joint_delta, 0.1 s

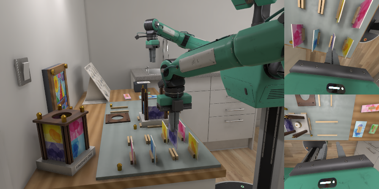R joints 129 72 -107 112 -70 104 -149, 468 -402 1111, 0 1 -100, 18 -98 -1, 31. L joints 112 48 -117 118 98 -74 -20, 502 217 925, 0 -1 -100, -100 -8 0, 2. Torso joints 575. Base. Camera 688 881 1225, -11 -96 -25, -99 12 -3

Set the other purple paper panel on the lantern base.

R499500500499499499499500 L537466525493553479609498 B500500500
